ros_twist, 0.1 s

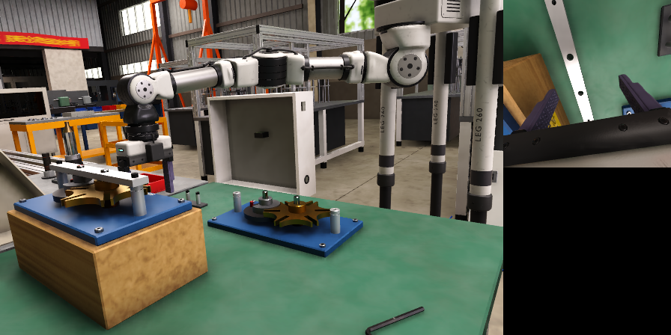R 925 -93 880, 0 0 -100, -92 -39 0, 92. Base. Camera 1079 691 1091, -45 -87 -22, -88 47 -7

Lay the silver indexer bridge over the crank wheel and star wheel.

twist: {linear: {x: 0.009, y: 0.004, z: -0.007}, angular: {x: 0.00, y: 0.00, z: 0.00}}
gripper: {position: 0.092}
cmd_vel: {linear: {x: 0.000, y: 0.000}, angular: {z: 0.00}}
